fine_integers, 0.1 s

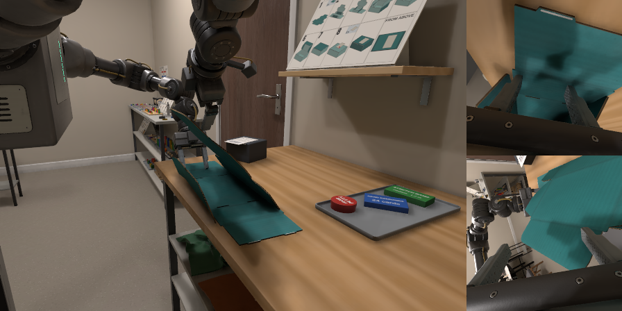R 410 -72 245, 10 78 -62, 5 -63 -78, 110. L 469 163 18, -2 -54 -84, 100 -3 0, 66. Base. Camera 201 -706 297, 41 87 -26, 91 -43 0
41027,-7227,24466,-22429,-33,-1402,10972,46879,16308,1796,19311,18684,-5667,6602,0,0,0

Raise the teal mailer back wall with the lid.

40059,-7089,23144,-22551,55,-1215,10975,46887,16320,923,19389,18747,-5625,6632,18,0,1
